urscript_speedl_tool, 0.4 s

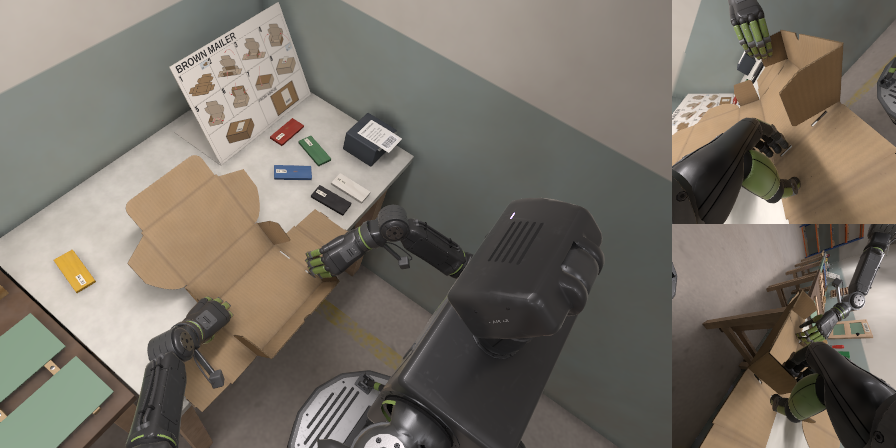R 93 1016 556, -46 81 37, -61 1 -79, 24, tips 15 27 124, 21 66 125, 4 64 125, -12 64 122, -28 66 109. L -153 1064 392, -18 96 19, -61 4 -79, 46, tips 15 -17 124, 20 -78 125, 4 -78 125, -12 -78 122, -27 -80 110. Base. Camera 1883, 11 83 55, 99 -13 0

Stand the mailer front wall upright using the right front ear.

speedl(in_tool([-0.001, 0.006, -0.001, 0.00, 0.00, 0.00]), a=5) # right
rq_move(224) # right
set_thumb([-0.001, 0.011, 0.000]) # right
set_index([0.000, -0.013, 0.000]) # right
set_middle([0.000, -0.014, 0.000]) # right
set_ring([0.000, -0.019, 0.000]) # right
set_little([0.000, -0.016, 0.000]) # right
speedl(in_tool([0.000, 0.000, 0.000, 0.00, 0.00, 0.00]), a=5) # left
rq_move(129) # left
set_thumb([0.000, 0.000, 0.000]) # left
set_index([0.000, 0.000, 0.000]) # left
set_middle([0.000, 0.000, 0.000]) # left
set_ring([0.000, 0.000, 0.000]) # left
set_little([0.000, 0.000, 0.000]) # left
set_base([0.000, 0.000, 0.000])
